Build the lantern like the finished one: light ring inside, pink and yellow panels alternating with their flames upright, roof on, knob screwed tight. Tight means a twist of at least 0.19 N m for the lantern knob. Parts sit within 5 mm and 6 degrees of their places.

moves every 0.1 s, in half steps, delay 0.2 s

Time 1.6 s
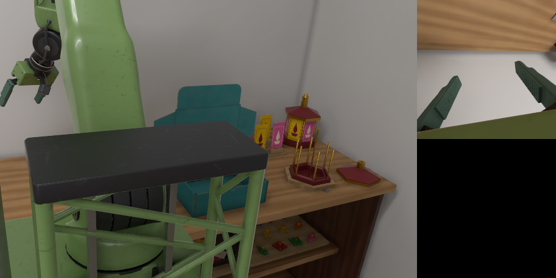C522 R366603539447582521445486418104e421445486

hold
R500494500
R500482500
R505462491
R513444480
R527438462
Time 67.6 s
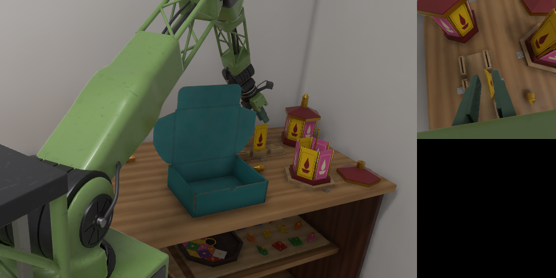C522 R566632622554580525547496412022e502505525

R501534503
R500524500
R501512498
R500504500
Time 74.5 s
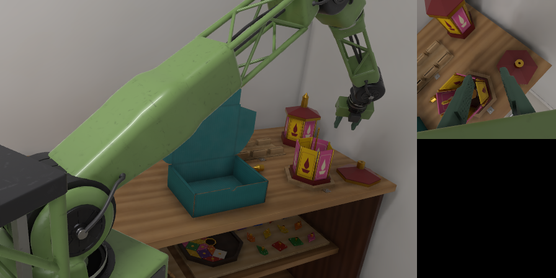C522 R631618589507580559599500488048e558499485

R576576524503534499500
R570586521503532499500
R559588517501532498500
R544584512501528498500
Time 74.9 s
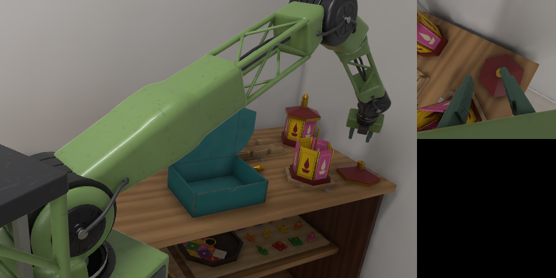C522 R649632595521579557593500464048e565516491

R524564506501520498500
R511544501501512498500
R502520501
hold
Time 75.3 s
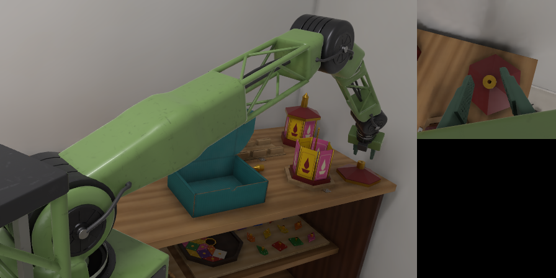C522 R657647597531579552586500449048e569533496

R500502500
hold
R500502500
R500508500
R500516500
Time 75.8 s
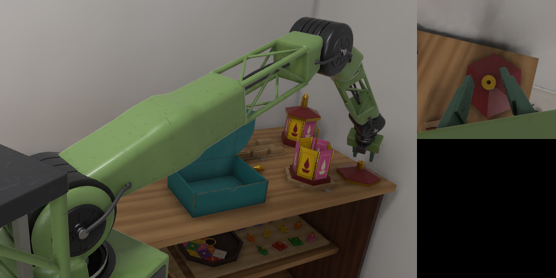C522 R657649597532579552585500448048e569534497

R500528500
R500534500
R500530500
R500520500
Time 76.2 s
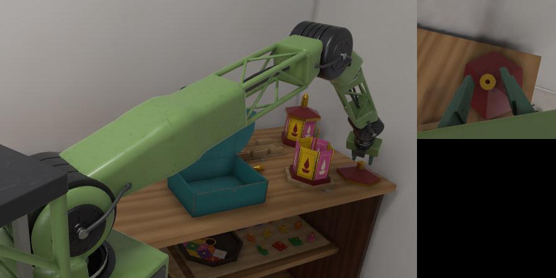C522 R657653597532579552585500448048e569537497

hold
hold
hold
R500500500500500500467
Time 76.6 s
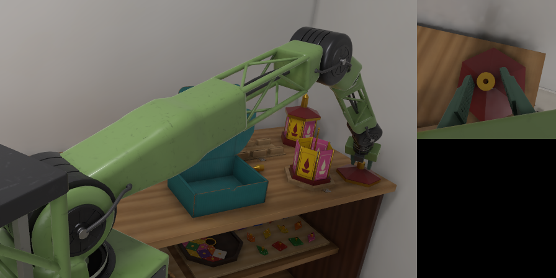C522 R657657597532579552585500448048e570540498

hold
hold
hold
hold
hold
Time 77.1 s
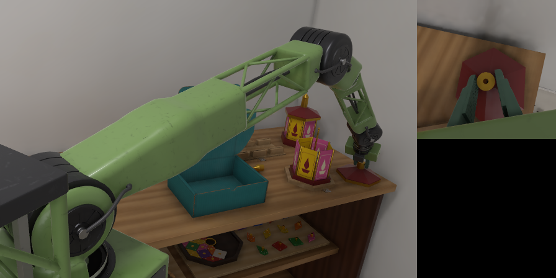C522 R657657597532579552585500448026e570540498

hold
hold
R500486500
R498466499
R496434498501506498500
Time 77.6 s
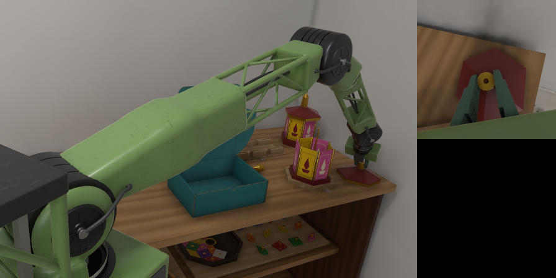C522 R657657597532579552585500448025e570540498

R495408497500510496500
R488394493500512496500
R481392492500514496500
R472394490500512496500
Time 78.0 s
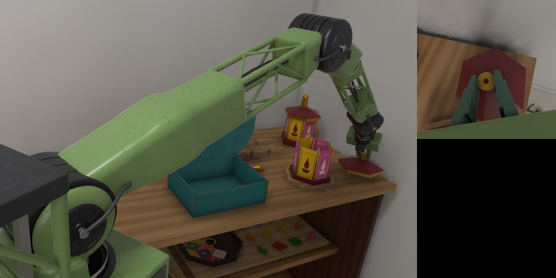C522 R657644597535578551583499444025e567530497

R458396489500510496500
R447402486502510496500
R436412484501510498500
R426424482502508501500
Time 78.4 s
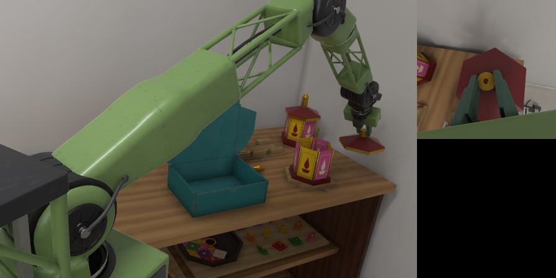C522 R651621595543576548578496437025e557509494

R415434480
R403454478501502503500
R397472477500502504500
R397498477498502508500
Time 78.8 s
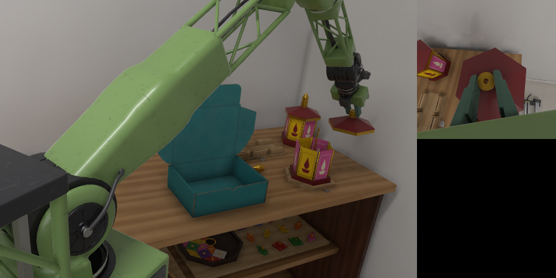C522 R635604591546575547574497433025e545489489

R406518478498502508500
R433526485497500505500
R462526491498500504500
R483516493
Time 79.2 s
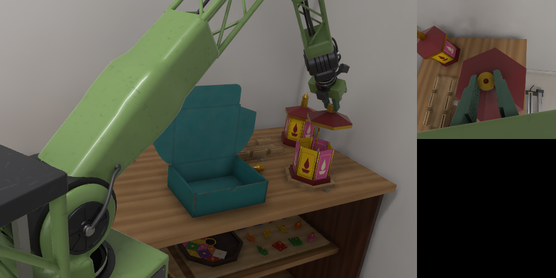C522 R613602586543577547574500432025e533477487

R495506497499500502500
hold
hold
R499510502498496499500
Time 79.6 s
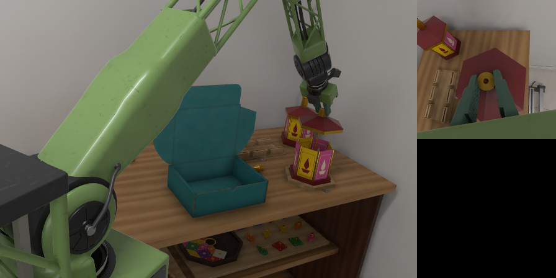C522 R608605584542579546574500432025e531476488

R498520504498494499500
R501528503500496500500
R500530500
R500528500
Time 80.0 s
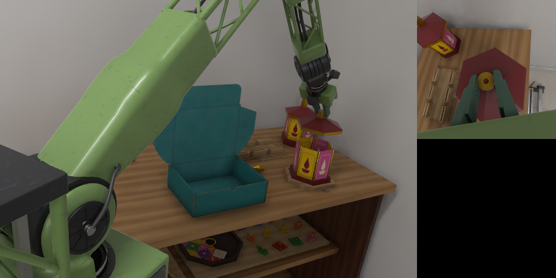C522 R608608585541579546575500434025e532477489

R500526500
R500522500
R500522500501500498500
R498522499
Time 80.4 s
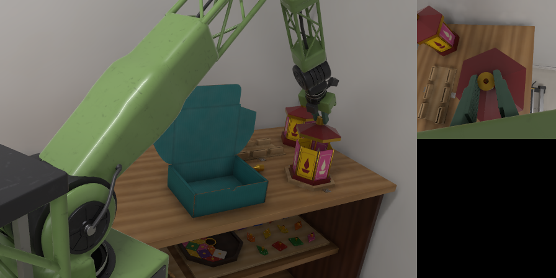C522 R608614585540579546576500435025e534481491

R498522499
R500520500
R500522500
R501524498
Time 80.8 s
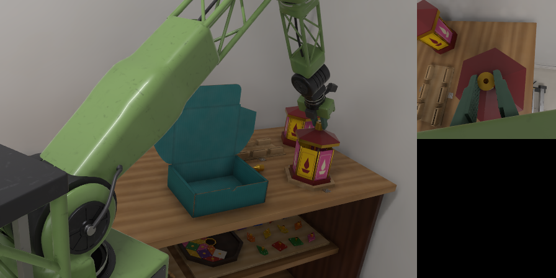C522 R608619585540580546576500435025e535484493

R500528500
R500522500
R498510499
hold
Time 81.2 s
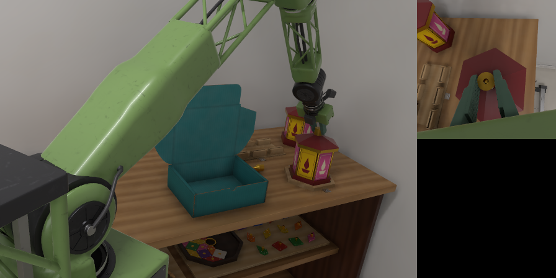C522 R608624585540580545576499434025e537487494

hold
hold
hold
R500502500501498498521
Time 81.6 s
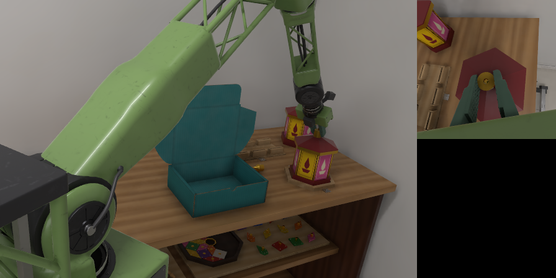C522 R608625585540579546575500434025e537488495

hold
R499502497502500501500
hold
hold
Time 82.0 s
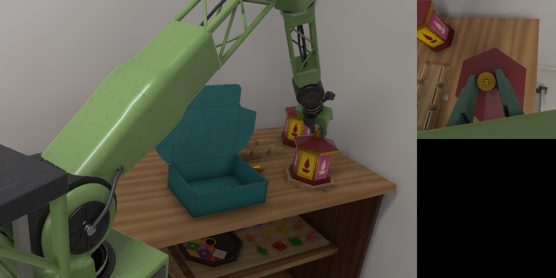C522 R608625585541579546576499435039e537488495

hold
R500486500
R501470503501500498500
R499454515505504494500
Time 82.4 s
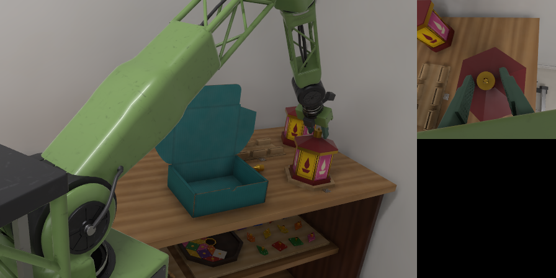C522 R608625585540579546576500435046e537488495

R498450530509508491492
R491468543507510490500
R487490550505512491500
R487506554503514495500
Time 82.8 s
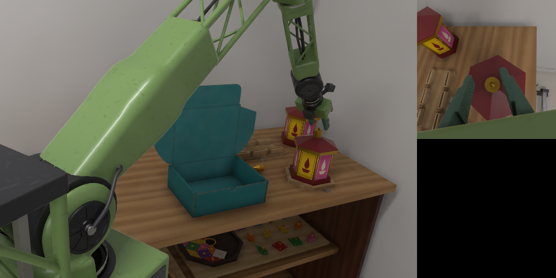C522 R608617588544576548574500433046e533484494

R483508554503514495500
R477516553500516496500
R469524558497516496500
R462532550496516500500
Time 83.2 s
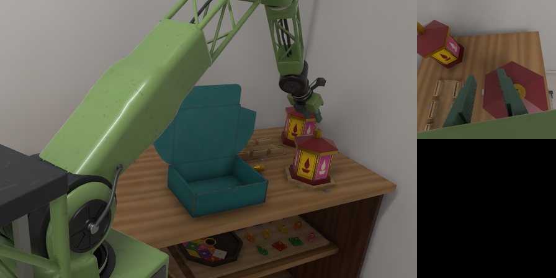C522 R605616599552572545567498426038e528489501

R456538536493518505500
R449544528489518508500
R445552514485518510500
R440554498484518517500
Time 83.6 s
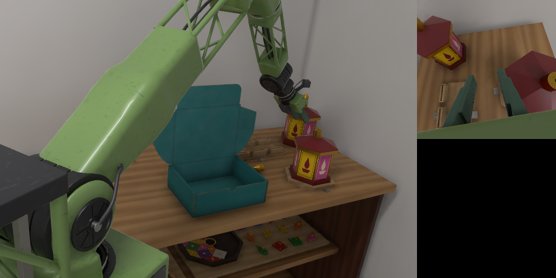C522 R596623609557574536557496418038e521497512

R439554484483518520500
R440552473481516524500
R442552465481514528500
R447548459482514529500
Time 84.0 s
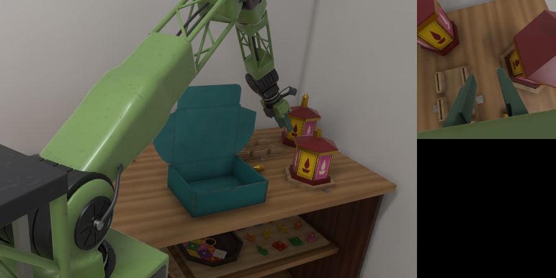C522 R584634610552583519546491412038e515504519

R450542458484514530500
R453540457485512533500
R457536457489512535500
R460536456490512536500
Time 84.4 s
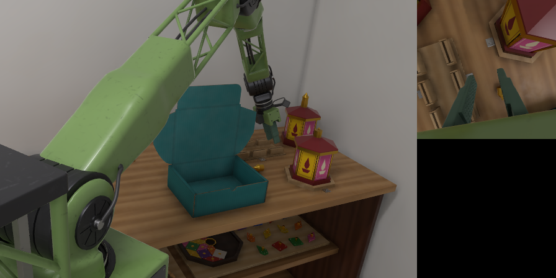C522 R572645601535594502539488409038e515508522

R463536458490510536500
R466536462492510537500
R471536469497510532500
R484532478498506521500
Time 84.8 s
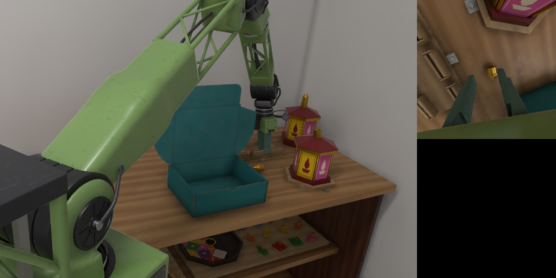C522 R562653592510599492534490407038e519511521

R494524490498504512500
R499514497499502506500
hold
hold
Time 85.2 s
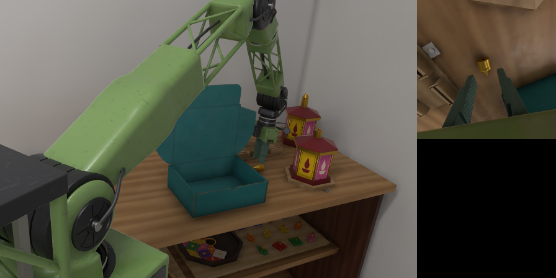C522 R558660588492599490531493405038e525516521

hold
R500506500
R498516499500498500500
R498528499
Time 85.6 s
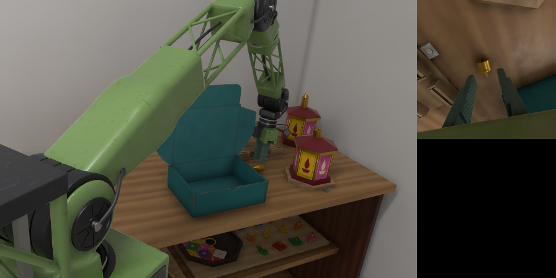C522 R558660588491599490531493405038e525516521

R500532500499498502500
R500528500
R500522500
R500510500
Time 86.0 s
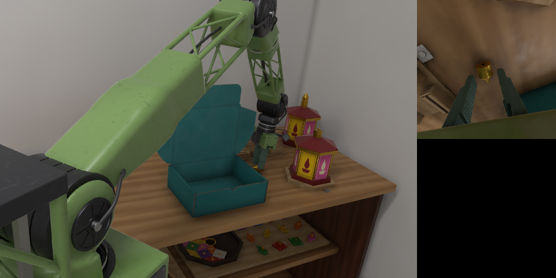C522 R558666587491599489532493406038e526520522

hold
R500500500501500498462
hold
R500498500500500500500
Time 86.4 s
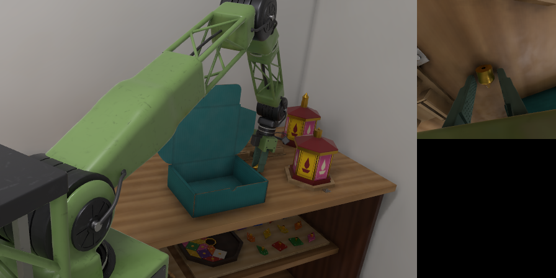C522 R558668587491599490532493406038e526522523

hold
hold
hold
R500500500
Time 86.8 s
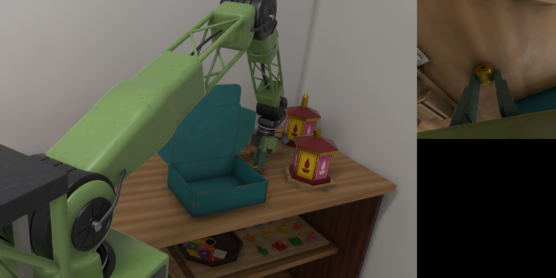C522 R558668587491599490532493406026e526522523

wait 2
R500486500
R499472502502502501500
R501460507507510508500
R502458514514520516500
